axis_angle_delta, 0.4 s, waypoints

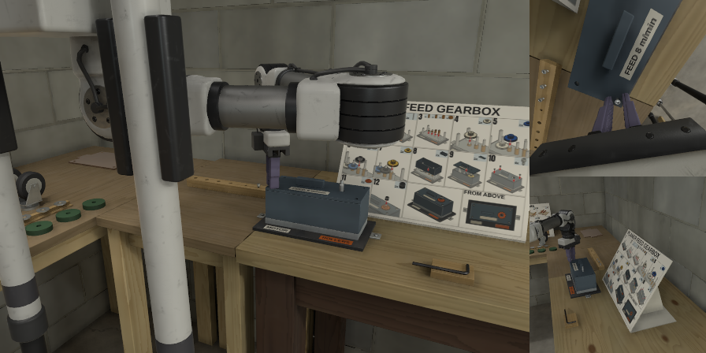R 553 -107 109, 0 1 -100, -79 -61 -1, 18. Base. Camera -237 -459 399, 86 41 -31, 42 -91 -1

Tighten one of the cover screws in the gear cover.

position: 0.0 0.0 0.0; rotation: 0.10 0.34 0.93 0.5; gripper: 0.0
base: 0.0 0.0 0.0
